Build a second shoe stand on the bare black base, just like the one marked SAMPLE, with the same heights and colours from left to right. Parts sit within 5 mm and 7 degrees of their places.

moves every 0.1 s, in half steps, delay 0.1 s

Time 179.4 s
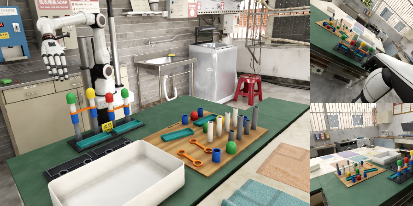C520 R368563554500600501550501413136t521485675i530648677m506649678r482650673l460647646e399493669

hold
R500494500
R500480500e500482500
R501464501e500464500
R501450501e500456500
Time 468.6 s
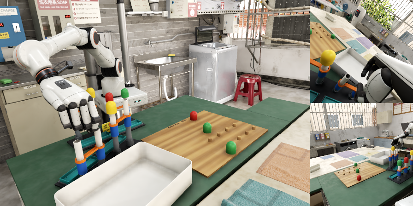C520 R439582410509600498583491444016t525541659i524594662m508561611r486558593l470556584e417515528

Rt500452513i508544511m499577561
Rt498461502i506528500m501572537
Rt497479497i507513498m502545509
Ri504506499m502520500
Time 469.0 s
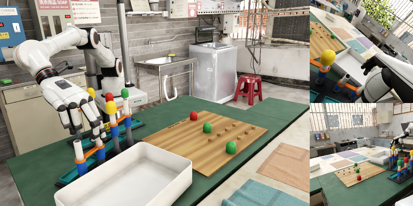C520 R439582410509600498583491444130t523488676i530645678m508635678r486558593l470556584e417515528

Rm501511500
hold
hold
hold
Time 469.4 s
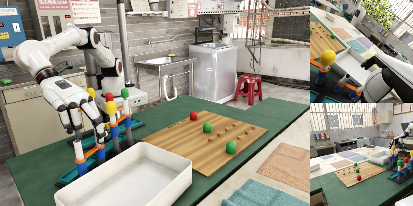C520 R439582410509600498583491444136t522485675i534646678m509649678r486558593l470556584e417515528

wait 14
R506466505500502500500t500507502i500499500m500499500
R512434511t500513502i500493500m500493500
R531412523500504500500t500516501i500490500m500489500
R548414533500508500500t500512500m500489500
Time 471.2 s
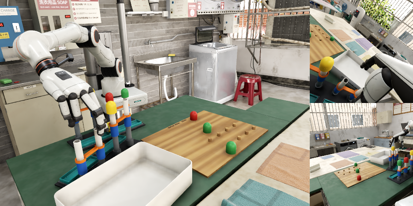C520 R440573411509600498582491443125t522495677i533639679m509644678r486558593l470556584e418513529

R566426544501510501500t500510500i500491500m500488500
R576442553501512501500t500511500i500490500m500488500
R583462557499516501500t500513500i500490500m500488500
R589470560499520501500t500511500i500491500m500488500
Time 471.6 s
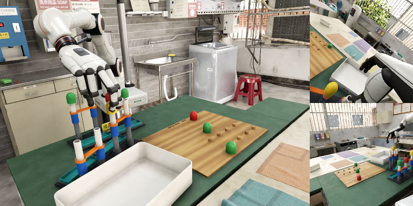C520 R458559422509600497575492435092t522512677i533625678m509626678r486558593l470556584e426495545

R589480560500520500500t500509500i500490500m500488500
R590486558500520500500t500508500i500490500m500488500
R590494561501522501500t500501500i500490500m500495500
R590496561500524503500t500501500i500495500m500495500
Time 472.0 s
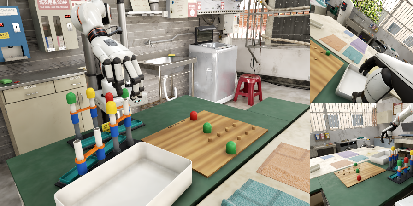C520 R477556434507600497564493423069t522522677i533612679m509612678r486558593l470556584e433485561

R590500561499524501500t500499500i500500499m500499500
R592502560500524500500t500508499i500497499m500495499r500500499l500500499
R589506557500526500500t500501500i500498500m500499500r500499500l500499500
R592508560500526500500t500504499i500497500m500497499
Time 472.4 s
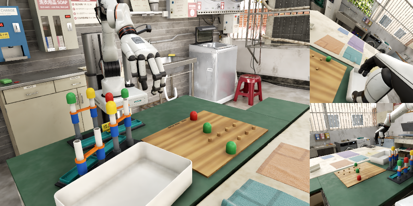C520 R497557446505600495547494412062t522526676i533609678m509608678r486557593l470556584e438481572

R589510560501524501500t500499500i501500500m500501500r500500501l500500501
R589516560501524501500
R589522557500524500500i500501500
R587526559500524500500
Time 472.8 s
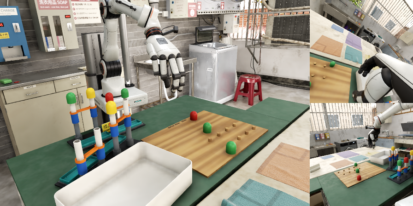C520 R517561458503600495530494405062t522525676i534609678m509609678r486557594l470555585e443480577

R586532557501522501500
R582538553501520501500
R579548550501516501500
R574556549500514500500
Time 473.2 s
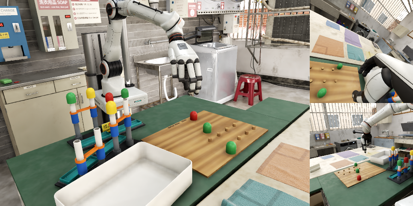C520 R535570470501600495515495401063t522525676i533609678m509609678r486557594l470555585e453482576

R567566545500514500500
R558574540500512500500
R550586535500508500500
R538590527501504499500
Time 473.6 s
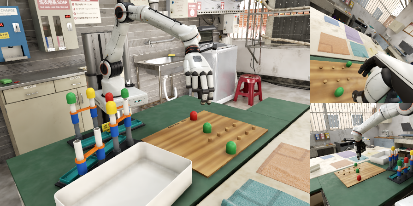C520 R549586478500600494506494400063t522525676i533609678m509609678r486557594l470555585e464488574

R525588517501502499500
R513580512501502499500
R506562505
R502544504
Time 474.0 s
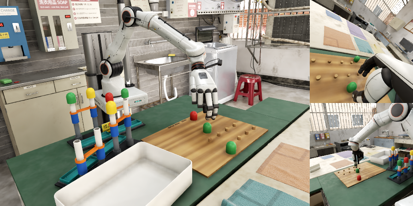C520 R553604481500600495504495400063t522525676i533609678m509609678r486557594l470555585e471493570

R499522501
R496506502
hold
hold
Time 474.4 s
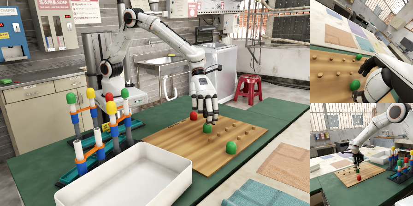C520 R553607481500600495505495400063t522525676i533609678m509609678r486557594l470555585e472494570

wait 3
R496496499
R494498497
R496498499
hold
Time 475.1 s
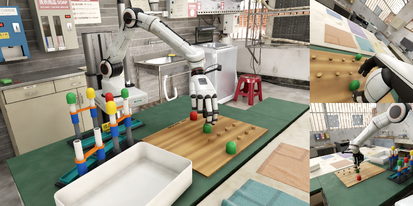C520 R553607481500600495505495400063t522525676i533609678m509609678r486557594l470555585e472494570

hold
R499520501t500505500i500495500m500495500
R499544501t500510500i500490500m500490500
R496552502t500511500i500489500m500489500
R497538500t500510500i500489500m500488500
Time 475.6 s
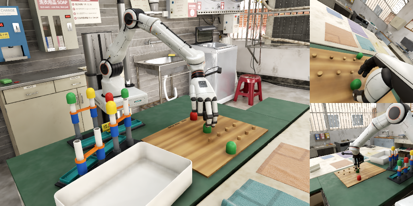C520 R553613481500600495505495400048t522532676i534601678m509601678r486557594l470555585e475496568

R497520500t500501500i500499500m500499500
Rt500511498i499495499m500495499r500500497l501500497
Rt499502500i500496500m500497500r499500500l501500500
Rt499502500i500497500r500500501
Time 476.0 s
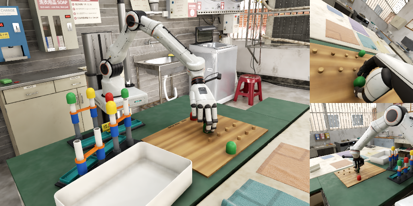C520 R553617481500600495505495400032t522541676i533594677m509595678r486557592l470556583e476497567

Rt500504499m500498499r500500501l500500501
Rt502517495i499495498m500493497r500501496l500501497
Rt503526492i499490497m500489495r500500496l501500496
R496494502t502523493r500500496l501501496
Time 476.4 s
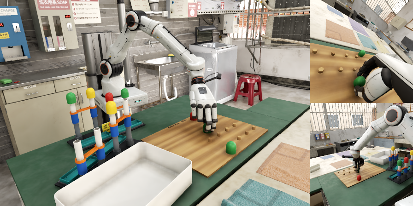C520 R553617481500600495505495400030t522542675i533593677m509594678r486558591l470556583e476497567

R490474499t502523493i499489497m499487495r500500496l501501496
R479448497500498500500i498489497r500500496
R454430491500492500500r500501496l500501497
R433426484500486500500t501522494i498490497m500488496r500501496l500501497
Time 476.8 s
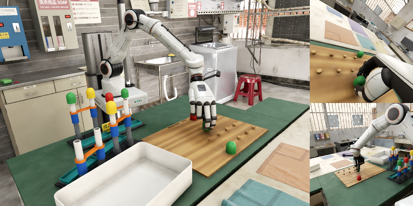C520 R550610480500600495506495400028t522543675i533592677m508593677r486557586l470557578e469492570

R417432481500482500500
R413438480500478500500t501520494r499501496l500501497
R411440478500476500500t501519495i499491498m500489496l500501497
R413440480500474500500t501517495i499492498m500490496r499502497
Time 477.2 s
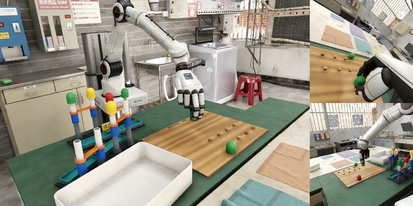C520 R533596476501600494521494402028t522543676i533592677m509594678r486559581l469559574e453483576

R423448483500476500500t501516496
R430454485501478501500t501515496i499493498m500491497r500502499
R437460486501478501500t500514496
R440460486501480501500i499494498m500492497
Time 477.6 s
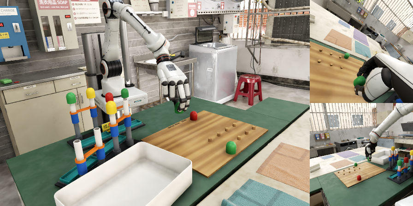C520 R517586473502600495539494408029t522543676i533592677m509594678r486560580l469559573e442479581

R441462487500480500500t500513496
R443462488500480500500
R440460488501480501500t501514496m500491497
R439458487503478500500t501517495i499493498m500490496
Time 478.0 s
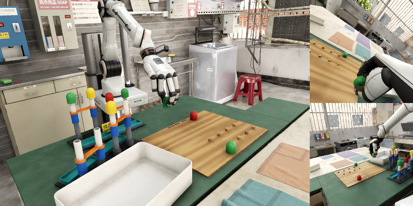C520 R504578470503600495552494415029t522542676i533592677m509594678r486561580l469559572e436477585

R434456486501476499500t501519495i499492498
R426450483500474500500m499489496
R416444482501474501500
R410442480501474501500t501518495
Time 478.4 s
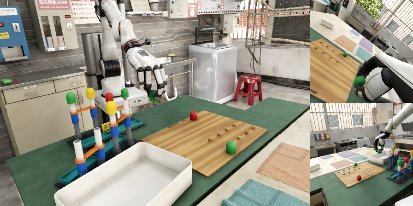C520 R490568467504600496567494426029t522543676i534592677m509594678r486561580l469559572e432477586

R410446480501474501500
R417456481503478500500t501516495i499493498m500490496
R427470485504484501500
R446494488503490503500
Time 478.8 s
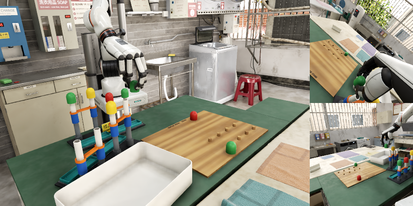C520 R472557462506600496579493439029t522543676i534592677m508594678r486561580l469559572e429477582

R464510494503494503500
R484512499
R494504500t501518495i498492498
hold
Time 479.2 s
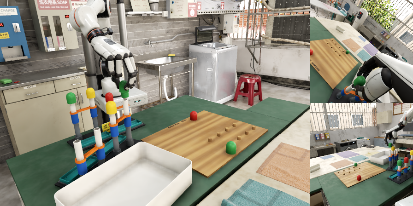C520 R465558461506600498581494442029t522543676i534592677m509593678r486561580l469559572e428478580

hold
hold
hold
R500500503
R502500504
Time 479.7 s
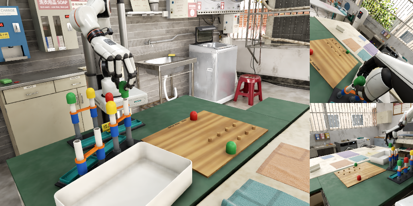C520 R465558461505600498581495442029t522543676i533592677m509593678r486561580l469559572e428478580

hold
hold
R499502501
R499518501500500497500
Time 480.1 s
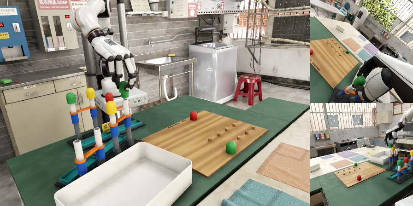C520 R465558461505600498581495442029t522543676i533592677m509593678r486561580l469559572e429478580

R497534503500500494500
R496536502500500494500
R496528502
R497524503
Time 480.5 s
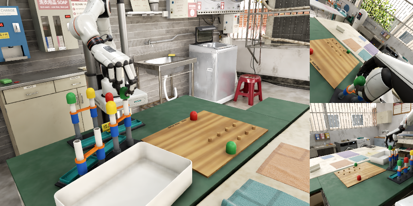C520 R465565461508600498581492442029t522543676i533592677m509593678r486561580l469559572e428478578

R499522501
R499526501
R499530501
R500520503
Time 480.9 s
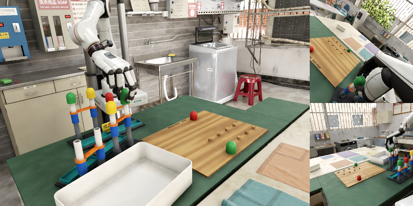C520 R465571461508600498581492442029t522543676i533592677m509593677r486561580l469559572e428479577

R500506503
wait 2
Rt500509498i500496499m500494498
R499504501t500499500i500499500m500499500
R499502501i500501500m500501500
R499498501t500499500i500502500m500502500
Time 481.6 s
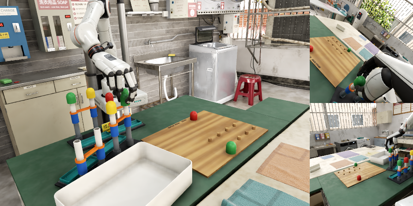C520 R465571461509600498581492442031t522541676i533593677m508594677r486561580l469559572e428479577

R500470503t500499500i500503500m500503500
R505444507t500498500i500503500m500503500
R529446524500504500500t500490500i500509500m500508500r500500504l500500503
R556472543500506500500t500485500i500513500m500512500r500498505l500499505
